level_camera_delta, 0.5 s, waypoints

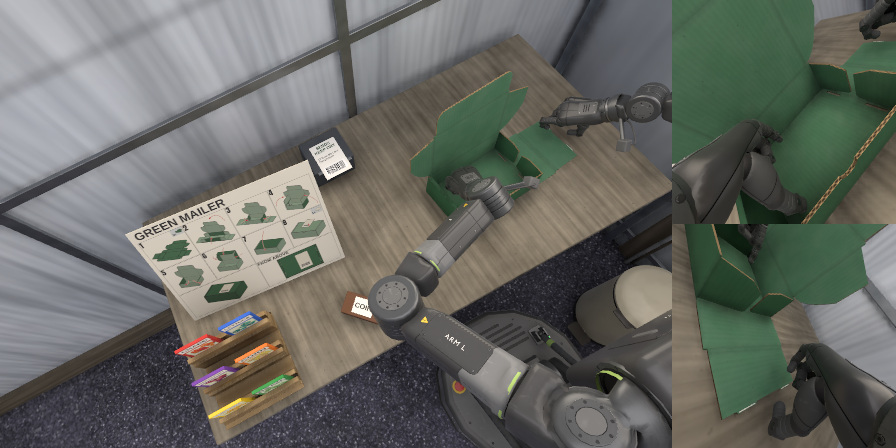R 497 988 663, -8 97 23, -95 -14 27, 29, tips 16 16 107, 16 78 108, 6 43 74, -10 40 66, -21 39 60. L 231 972 477, 5 100 1, 24 0 -97, 61, tips 15 5 124, 15 -98 126, 6 -44 74, -10 -40 66, -21 -40 59. Base. Camera 1008, -11 92 39, 99 11 0

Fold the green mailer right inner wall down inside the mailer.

R501512501500500500501t500500500i500500500m500500500r500500500l500500499 L501514501500499500499t500500500i500500500m500500500r500500500l500500501 B500500500
